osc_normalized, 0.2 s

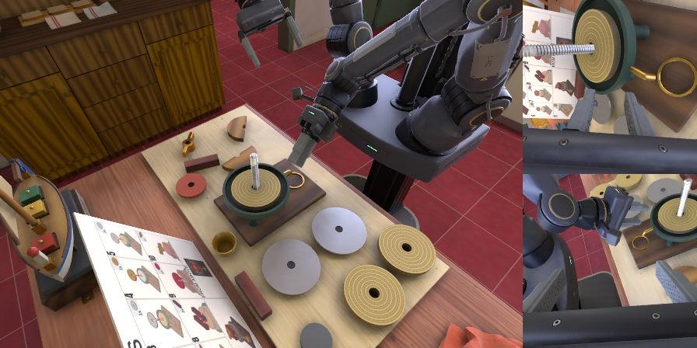R 372 -163 301, 0 75 -66, 96 -19 -22, 110. L 467 44 137, 75 18 -64, -63 -14 -77, 35. Camera 807 416 640, -36 -57 -74, -82 57 -4

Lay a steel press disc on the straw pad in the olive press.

[0.000, 0.000, 0.000, 0.000, 0.000, 0.000, -1.00, -0.134, 0.137, -0.123, 0.043, -0.069, 0.324, 0.35]
